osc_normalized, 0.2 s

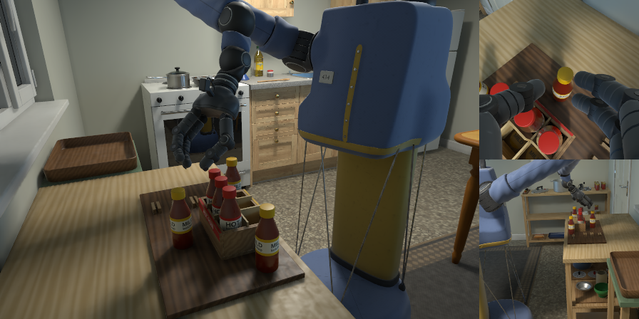R 776 64 204, 64 25 -72, 37 -93 1, 34, tips 0 -29 177, 15 28 178, -15 28 178. Base. Camera 1108 639 443, -58 -74 -35, -78 63 -3

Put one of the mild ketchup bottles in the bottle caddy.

[0.140, 0.028, -0.046, 0.004, -0.021, -0.053, 0.54, 0.000, 0.000, 0.000, 0.000, 0.000, 0.000, 0.000, 0.000, 0.000, 0.000, 0.000, 0.000]
